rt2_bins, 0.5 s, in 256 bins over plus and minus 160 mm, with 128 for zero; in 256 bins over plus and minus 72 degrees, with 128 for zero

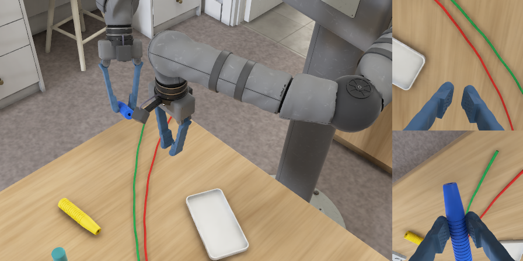R 603 -146 110, 24 41 -88, -95 27 -13, 23. L 583 42 121, 0 0 -100, 13 -99 0, 13. Camera 963 625 853, -43 -57 -70, -82 58 4

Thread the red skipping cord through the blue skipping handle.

0 67 102 124 155 129 115 226 149 115 108 128 128 163 229
